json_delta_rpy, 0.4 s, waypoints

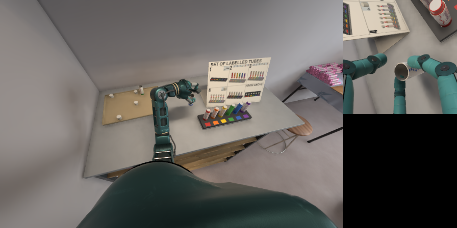R 520 -293 172, 17 -68 -71, -18 69 -70, 35, tips 0 -31 152, 19 11 153, -20 12 153. Base. Head -18 53. Camera 100 -23 641, 56 -19 -80, -32 -95 0

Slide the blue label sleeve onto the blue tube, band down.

{"arm": {"position": {"x": -54.1, "y": -138.4, "z": 30.4}, "rotation": {"roll": -0.4, "pitch": 0.2, "yaw": -18.4}, "grip": 0.14, "thumb": {"thumb_x": 0.0, "thumb_y": 0.1, "thumb_z": 0.0}, "index": {"index_x": -5.6, "index_y": -3.0, "index_z": -2.2}, "middle": {"middle_x": 5.9, "middle_y": -2.9, "middle_z": -2.1}}}
